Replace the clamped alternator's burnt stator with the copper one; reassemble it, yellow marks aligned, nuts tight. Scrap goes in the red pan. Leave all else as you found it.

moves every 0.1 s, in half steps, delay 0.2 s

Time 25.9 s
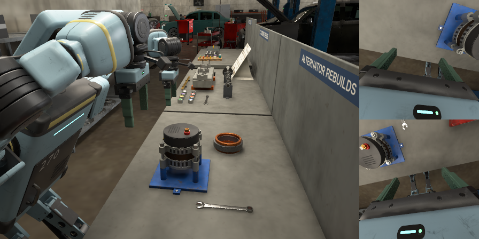C523 R470566408499600500482499402110e433531343 L489589510500600500483500401110e435533565

hold
R500494500e513512500 L500494500e497490497
R498478501e530526500 L500478500e491466493
R498462501499500498500e538524505 L500460500499500498500e486446490
R497450499e532512512 L500448500e483436489
R498446501e524500514 L498446501e487438488
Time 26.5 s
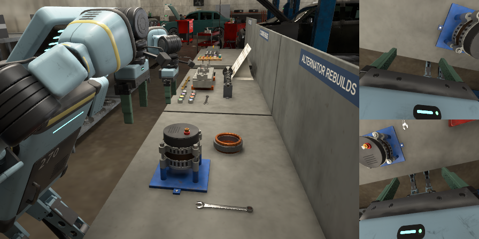C523 R470561408500600499482499402110e438534344 L489584510500600500483500401110e433527563

R500450500e511482513 L498450501e490444491
R500460500e500468506 L500460500e493448492
R502468499e494466502 L502466499e495450491
R502480499e494470500 L502478499e499454492
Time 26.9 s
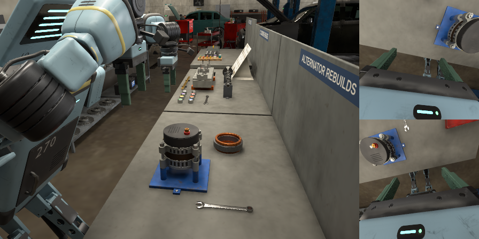C523 R470550408500600499482499402110e441531346 L488573510500600499483500401110e430514561

R504496501501500502500e497486499 L502496499501500502500e504472494
hold
R502506499
hold
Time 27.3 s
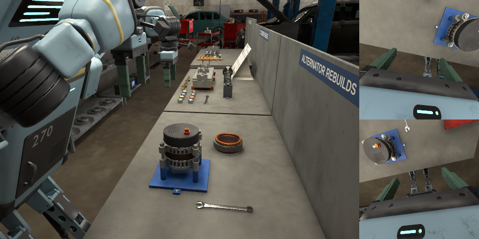C523 R470549408499600500482500402110e440528346 L489571510499600500483500401110e431508560

hold
hold
L500500500 B501503500
B502509501
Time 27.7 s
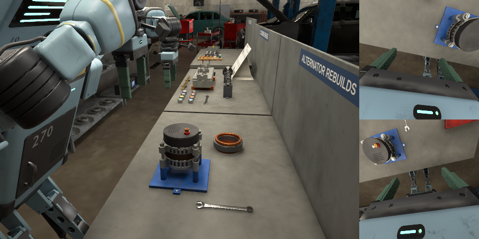C523 R470548408500600500482500402110e440528346 L488571510499600500483500401110e431508560

B503516502
B504521503
B506526504
B507529504
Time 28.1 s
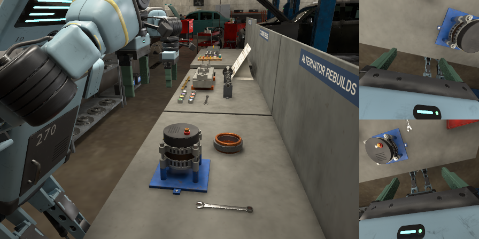C523 R473548415500600500483500401110e443528352 L491571517499600500484500401110e432508566

B507532504
B507534505
B507536505
B507536505
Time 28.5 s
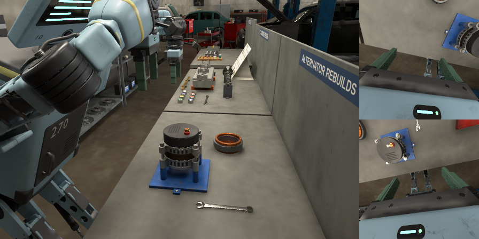C523 R479548430500600500484500401110e450528366 L495571533499600500485500401110e436508580

B507534504
B507532504
B507529504
B506524504
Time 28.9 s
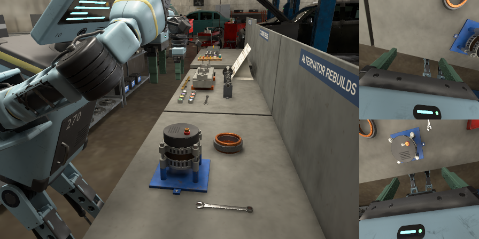C523 R485548446500600499486499401110e456528381 L500571548499600500486500401110e440508595

B504520503
B503514502
B502508501
hold
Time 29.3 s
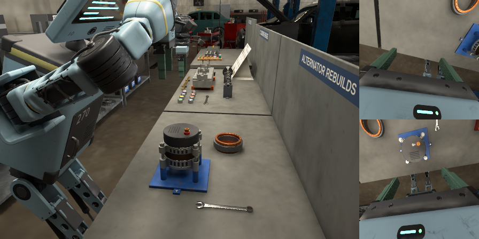C523 R488548455500600499487499401110e460528391 L502571557499600500487499401110e442508604

hold
hold
hold
hold
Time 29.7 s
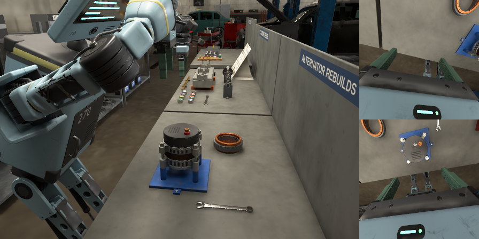C523 R488548454500600500487500401110e461528391 L502571557499600500487500401110e442508605

hold
hold
hold
E491496
E476489
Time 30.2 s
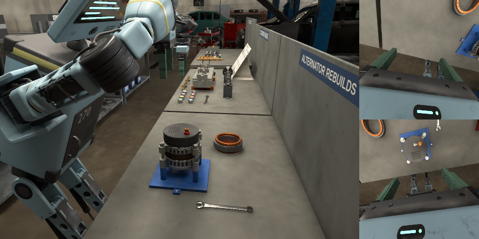C523 R488548454500600500487500401110e461528391 L502571557499600500487500401110e442508605

E464483
E468484
hold
hold
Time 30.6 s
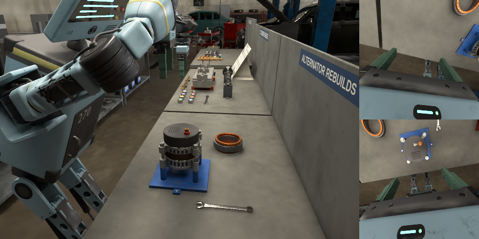C523 R488548454500600500487500401110e461528391 L502571557499600500487500401110e442508605

hold
hold
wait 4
L500500504
L500498509
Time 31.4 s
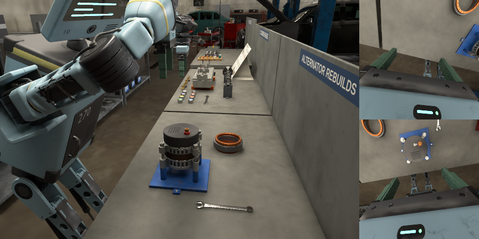C523 R488548454500600500487500401110e461528391 L502571557499600500487500401110e442508605

L498496514499498498500
L495494518e483502511
L495494522496498497500e479502512
L495494527496498497500e477504518
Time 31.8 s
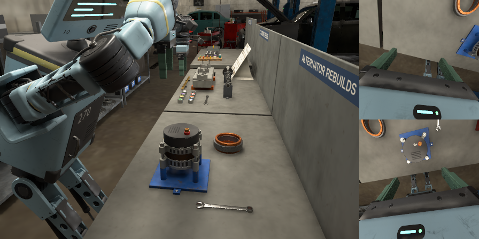C523 R488548454500600500487500401110e461528391 L501570560500600499488499401110e440509607

L493494532496498497500e475508521
L491496536496498497500e473510522
L490496538495498498500e469514524
L490494538494498496500e468516525
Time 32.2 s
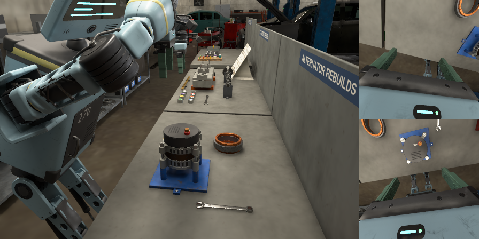C523 R488548454500600500487500401110e461528391 L500569567503600496490496401110e434510611

L488498539494498496500e465522528
L486500540492498497500e465526528
L483506539492500497500e465530528
L484508535489502496500e465532528
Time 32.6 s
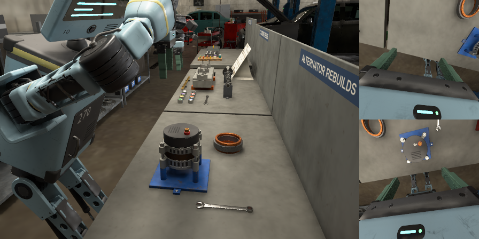C523 R488548454500600500487500401110e461528391 L497569576505599490491490401110e427515617

L484510530489502496500e467538529
L484514528488504497500e472544529
L484518521488508497500e476548527
L487522515487510495500e478550524
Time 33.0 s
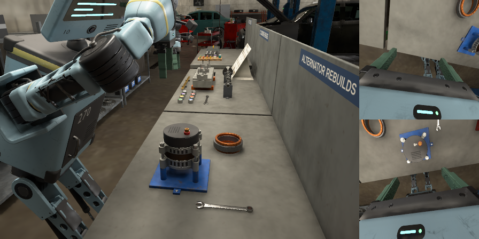C523 R488548454500600500487500401110e461528391 L494571582508598480488481403110e420524623

L488524508485510496500
L491524500485514496500
L494526492485516496500e495556518
L496528482485520496500e505562515
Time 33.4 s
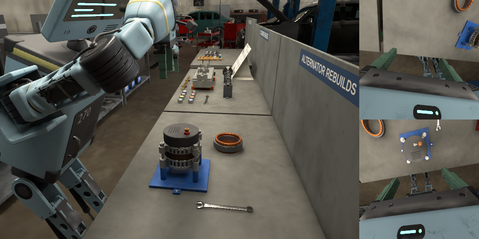C523 R488548454500600500487500401110e461528391 L492575583509595470479472406110e416536628

L498526474486522494500e512564512
L501524466488524493500e521562507
L503522461488526495500e529556504
L504520454488528495500e535548499
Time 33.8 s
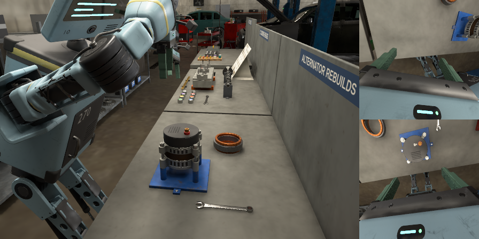C523 R488548454500600500487500401110e461527391 L491581578507591459463464414110e418549631

L504518449490530494500
Re498500501 L504514445493532495500e547542491
L506508444497534493500e552536488
L507504441497534490500e553522485
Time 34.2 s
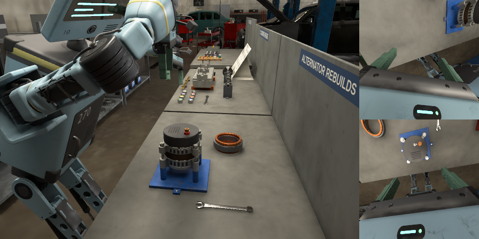C523 R488548454500600500487499401110e461527391 L492585567500587451443460428110e427559630

L503504438500536491500e556518482
L502498439502536490500e557510479
L501496442504536489500e558502474
L500496445506536490500e558492472
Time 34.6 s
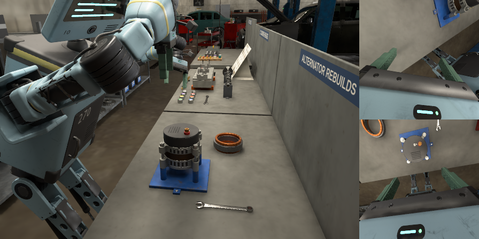C523 R488548454500600500487499401110e461528391 L493585554494587452424465446110e439563626

L499494447508534489500e553486472
L498492450510532488500e552484470
L496490455510532488500e548478470
L494490461513530489500e543470470
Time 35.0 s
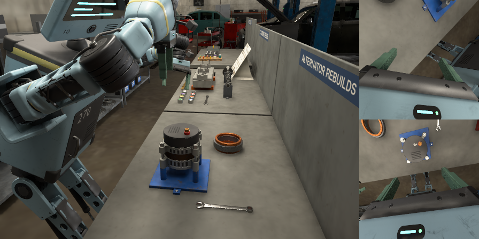C523 R488548454500600500487499401110e461528391 L493584542489591460409474466110e451561620

L496488464514528489500e539462470
L496490469514528489500e534460470
L496492473515526490500e528464475
L497492479515522490500e526464472
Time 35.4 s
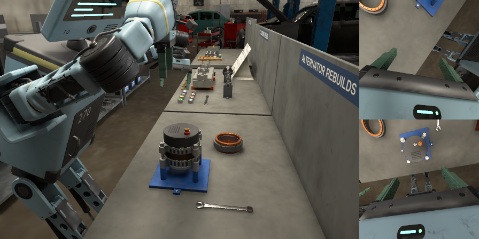C523 R488548454500600500487499401110e461527391 L491582534489596474402486488110e460553613

L498490483515520490500e523464473
L497490486515518490500e519464475
L497492488514516491500e515468480
L498490492514514491500e508468480
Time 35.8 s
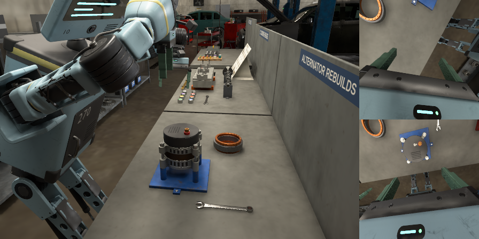C523 R488549454499600499487499401110e461528391 L491580531493599485400493500110e465545608

L499494494513514494500e507468483
L500494496511512495500
L501492497509508496500e505478487
L501496497509506496500e502478490
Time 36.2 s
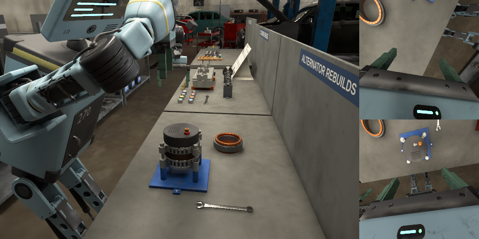C523 R488548454500600500487499401110e461527391 L491578529497600495400498510110e467539604

L501496497506504495500
L500498500504504498500
L500498500502502499500
L500500500
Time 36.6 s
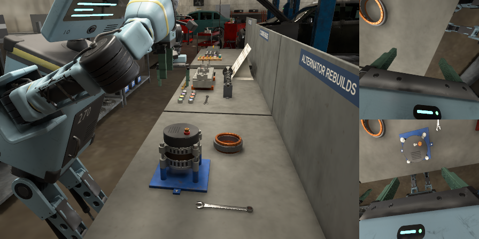C523 R488548454500600500487500401110e461528391 L491577529500600500401500513110e467536602

hold
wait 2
R499502503503500501500
R497502508505502502500
R493504512507506505500
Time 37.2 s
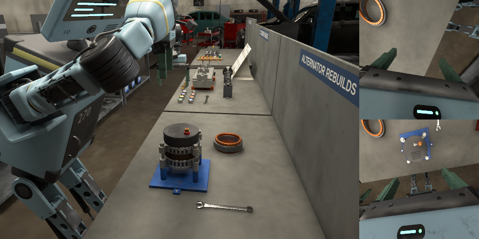C523 R488548455499600500487500401110e461528391 L491577529500600500401500514110e467536602

R489504519511508508500e498500496
R487504524516508510500e497500493
R484502528520510513500e499504494
R481504534521514516500e501510493
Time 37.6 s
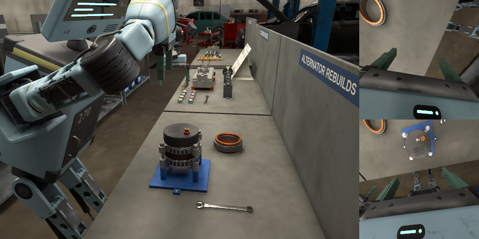C523 R486549458494599509481507402110e461528390 L491577529500600500401500514110e467536602

R479500539526516521500e501510493
R476496543527520524500e501510493
R473490544527524529500e499512489
R470482548530524534500e499512489
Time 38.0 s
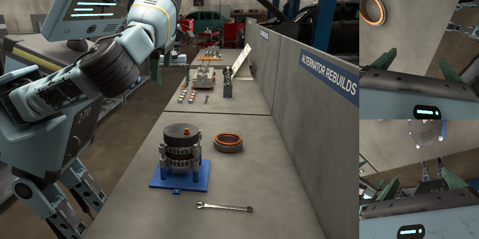C523 R481549467482594528467521408110e461531389 L491578529500600500401500514110e467536602

R469476551533528540500e500518487
R472466552533530544500e502518490
R475456550532532551500e498520487
R479444548532534558500e500520487
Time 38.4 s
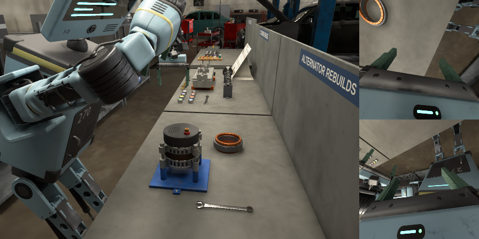C523 R475544478465577553442527423110e461534387 L491577529500600500401500513110e467536602

R486436545531536565500e499522485
R497426539531536572500e497518484
R510420531528536580500e496520482
R527414523527536587500e496522482
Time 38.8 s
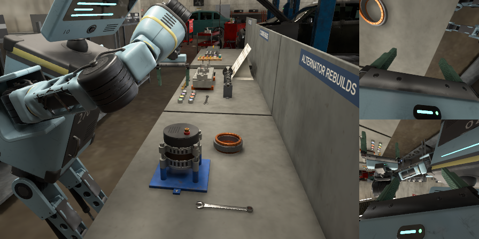C523 R472530487454542578415507447110e460537384 L491577529500600500401500513110e467535602

R543416515525534592500e499530485
R557414503525532597500e497526484
R576426492526530603500e497526484
R596436482525526610500e493526481
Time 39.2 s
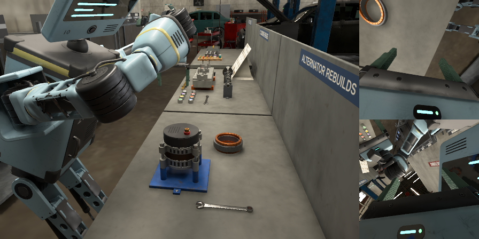C523 R480512491464497593418454466110e460542380 L491577529500600500401500513110e467536602

R613456472526522617500e494526483
R620474464526520618500
R629502455527518620500
R630526448528516622500
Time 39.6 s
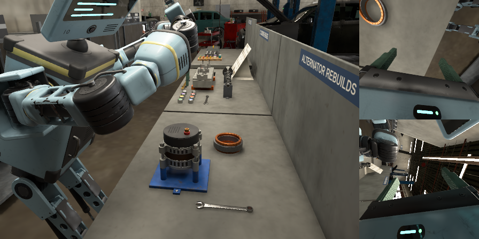C523 R503502485500463593473411464110e458547377 L491577529500600500401500513110e467536602

R627554445532514625500
R619580442533514626500
R604606445533512626500
R586624445534514624500
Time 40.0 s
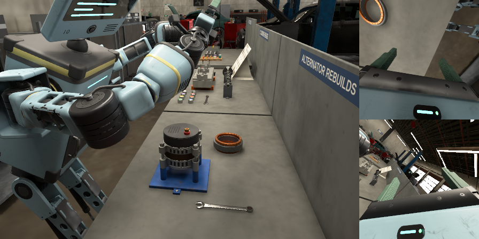C523 R530512474546466582548432444110e457553373 L491578529500600500401500514110e467536602

R564638449531516618500e491526486
R543632450522518605500e492518488
R529616450508522590500e490498489
R518592445495526572500e492480493
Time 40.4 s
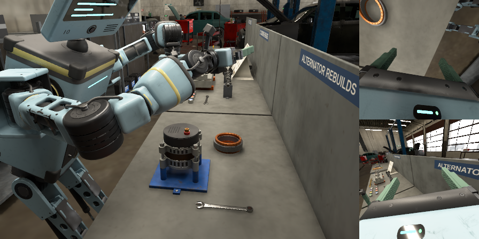C523 R546544461572508569568510428110e454557370 L491578529500600500401500514110e467536602

R506578439487526560500e493472495
R496574433482524555500e489470492
R488568430481524552500e490470494
R478564428480524550500e490474494
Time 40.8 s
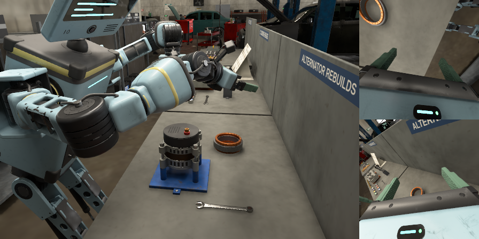C523 R546561448571547552544528415110e452552368 L491577529500600500401500513110e467536602

R471556427481524547500e491472495
R462548427482522546500
R457538430483522544500
R452534434485520543500
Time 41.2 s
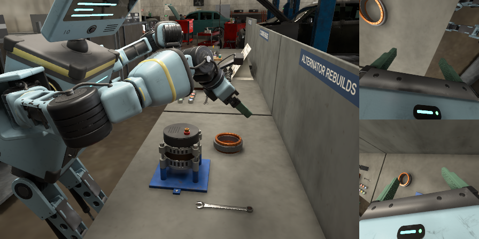C523 R541571434559573535522527406110e450547366 L491577529500600500401500514110e467536602

R451526440486518540500e488478495
R448518443486518536500e488478495
R448512448485516534500e488482495
R450508451487514533500e492482497
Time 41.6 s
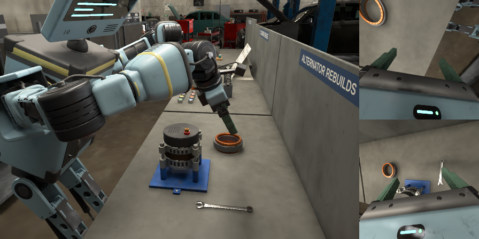C523 R530577420539590519500520402110e447543365 L491577529500600500401500513110e467536602

R452506457488514530500e495486498
R455498462491512527500e494488496
R458498465492510524500e492486497 Le500500500
R463498469493508521500
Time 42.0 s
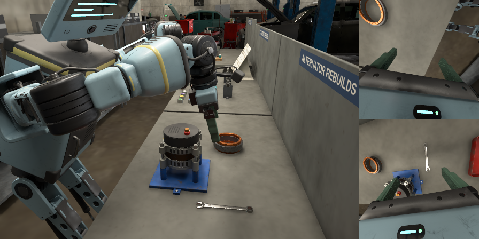C523 R519578410519598508487511401110e446540364 L491577529500600500401500513110e467536602

R465498475494508519500
R472494478494506516500
R476494483495506513500
R483496488495504509500
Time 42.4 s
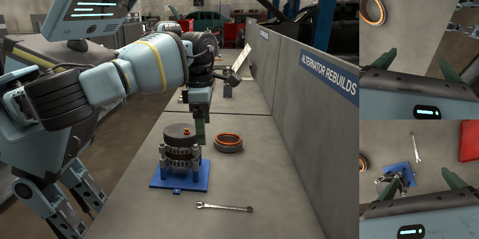C523 R512577404505600502480503402110e444538364 L491577529500600500401500514110e467536602

R489498492496502506500
R493498495
hold
hold
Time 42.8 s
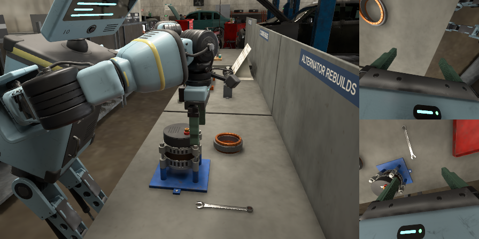C523 R509576402500600500478500402110e444537363 L491577529500600500401500513110e467536602

hold
R512528505500500500460
R522558509500502500460
R532586511501502502460e523532511
R540600514500500500460e528534517
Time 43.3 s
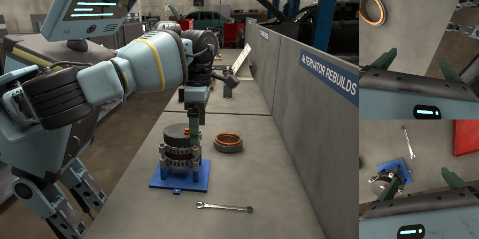C523 R510580403500600500478500402096e446540364 L491577529500600500401500513110e467536602

R543610515500500500474e533542522
R541608516e535544525
R541610516
R541602516
